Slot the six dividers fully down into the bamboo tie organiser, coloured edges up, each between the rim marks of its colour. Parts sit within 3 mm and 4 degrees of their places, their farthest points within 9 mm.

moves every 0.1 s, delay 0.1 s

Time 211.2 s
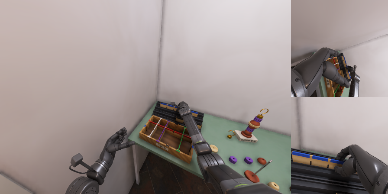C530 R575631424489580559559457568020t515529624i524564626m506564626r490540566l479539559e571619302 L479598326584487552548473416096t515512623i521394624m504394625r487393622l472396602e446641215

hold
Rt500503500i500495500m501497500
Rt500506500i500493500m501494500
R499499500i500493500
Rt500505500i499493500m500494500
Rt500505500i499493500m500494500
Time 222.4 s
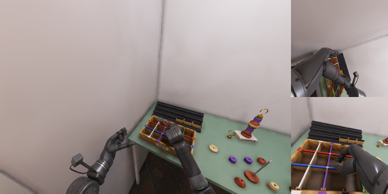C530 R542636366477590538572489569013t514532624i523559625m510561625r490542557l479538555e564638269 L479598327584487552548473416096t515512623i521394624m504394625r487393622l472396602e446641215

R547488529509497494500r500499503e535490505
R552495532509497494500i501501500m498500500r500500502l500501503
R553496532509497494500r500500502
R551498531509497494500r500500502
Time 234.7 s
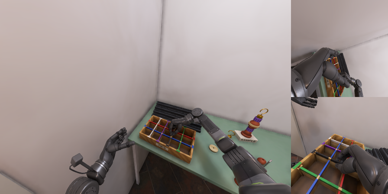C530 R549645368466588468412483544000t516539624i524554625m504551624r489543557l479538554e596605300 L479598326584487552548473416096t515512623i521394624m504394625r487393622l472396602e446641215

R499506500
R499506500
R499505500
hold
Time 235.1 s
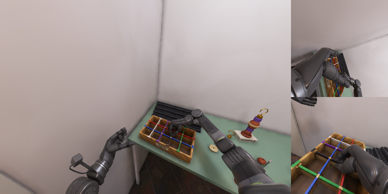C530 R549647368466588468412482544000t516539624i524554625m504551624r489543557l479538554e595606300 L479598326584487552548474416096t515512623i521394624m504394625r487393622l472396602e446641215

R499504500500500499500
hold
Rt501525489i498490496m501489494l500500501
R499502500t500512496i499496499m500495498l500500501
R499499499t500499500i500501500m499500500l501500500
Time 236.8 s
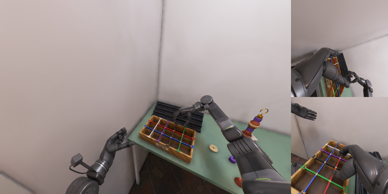C530 R561622372467589468412483544054t515513624i524582625m506582625r490540564l478539559e599596304 L479598326584487552548473416096t515512623i521394624m504394625r487393622l472396602e445641215

R508493503r500500502
hold
hold
hold
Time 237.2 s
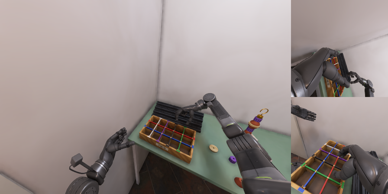C530 R564620373467589468412483544055t515512624i524582625m506582625r490540566l478539560e599593306 L479598326584487552548473416096t515512623i521394624m504394625r487393622l472396602e445641215

hold
hold
hold
hold
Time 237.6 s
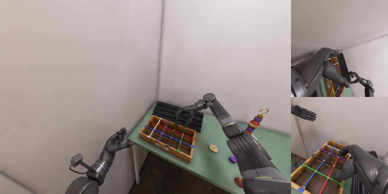C530 R564620373467589468412483544055t515512624i524582625m506582625r490540566l478539560e599593306 L479598326584487552548473416096t515512623i521394624m504394625r487393622l472396602e445641215

R499499499
hold
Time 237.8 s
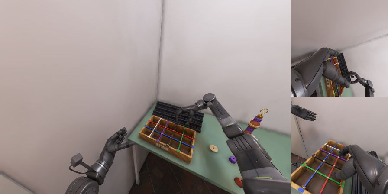C530 R564620373467589468412483544055t515512624i524582625m506582625r490540566l478539560e599593306 L479598326584487552548473416096t515512623i521394624m504394625r487393622l472396602e445641215

hold
R499499499
done
